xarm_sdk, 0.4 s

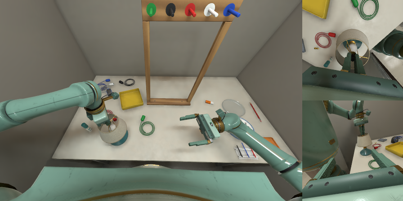R 288 -158 220, -16 98 -8, 99 16 -3, 110. L 328 222 212, -1 0 -100, -87 -49 1, 11. Base. Camera 114 2 671, 61 1 -80, 2 -100 0
right.set_servo_cartesian([288.3, -158.1, 220.4, -158.7, -85.3, 78.0])
right.set_gripper_position(850)
left.set_servo_cartesian([327.8, 221.6, 211.8, 179.5, 0.2, -60.4])
left.set_gripper_position(86)
base.move(0.0, 0.0, 0.0)

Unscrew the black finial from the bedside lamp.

right.set_servo_cartesian([288.5, -158.1, 220.3, -158.6, -85.3, 77.9])
left.set_servo_cartesian([328.2, 221.7, 210.5, 179.7, 0.4, -24.1])
left.set_gripper_position(56)
